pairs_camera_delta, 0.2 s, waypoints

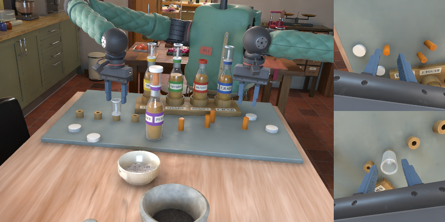R -183 -45 1150, -4 92 40, -93 -19 33, 51. L 277 -34 1090, -4 92 39, -92 -19 33, 36. Base. Camera 1449, 4 -92 -40

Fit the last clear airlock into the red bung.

R: position x=+0 y=+13 z=+5 rotation rx=-0.1 ry=+0.0 rz=+0.1 | L: position x=+11 y=+16 z=+31 rotation rx=+0.2 ry=+0.0 rz=+0.0 | base forward=+0 left=+0 turn_left=+0.0
